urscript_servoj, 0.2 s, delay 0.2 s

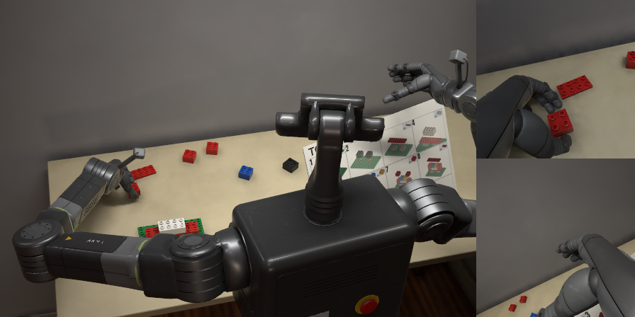R joints 14 57 48 136 81 -86 87, 371 -335 383, 51 74 -43, 82 -57 -1, 96, tips 15 -12 123, 21 106 124, 4 106 125, -13 107 122, -28 104 102. L joints 71 53 -84 87 63 -34 57, 592 236 19, 4 -42 -91, -100 -10 0, 41, tips 15 -18 124, 24 -74 125, 6 -74 125, -10 -41 66, -22 -39 60. Torso joints 250. Base. Camera -701 433 1297, 69 -26 -67, -33 -94 3
servoj([0.2365, 0.9913, 0.8356, 2.3782, 1.4151, -1.5030, 1.5221]) # right
rq_move(0) # right
set_thumb([0.015, -0.012, 0.123]) # right
set_index([0.021, 0.106, 0.124]) # right
set_middle([0.004, 0.106, 0.125]) # right
set_ring([-0.013, 0.107, 0.122]) # right
set_little([-0.028, 0.104, 0.102]) # right
servoj([1.2383, 0.9307, -1.4632, 1.5256, 1.0991, -0.6013, 0.9963]) # left
rq_move(146) # left
set_thumb([0.015, -0.018, 0.124]) # left
set_index([0.024, -0.074, 0.125]) # left
set_middle([0.006, -0.074, 0.125]) # left
set_ring([-0.010, -0.041, 0.066]) # left
set_little([-0.022, -0.039, 0.060]) # left
set_torso([0.250])
set_base([0.000, 0.000, 0.0000])

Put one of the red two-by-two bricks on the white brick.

servoj([1.2380, 0.9304, -1.4630, 1.5253, 1.0982, -0.6012, 0.9970]) # left
rq_move(179) # left
set_thumb([0.015, -0.025, 0.124]) # left
set_index([0.024, -0.068, 0.125]) # left
set_middle([0.006, -0.067, 0.125]) # left
set_little([-0.022, -0.039, 0.059]) # left
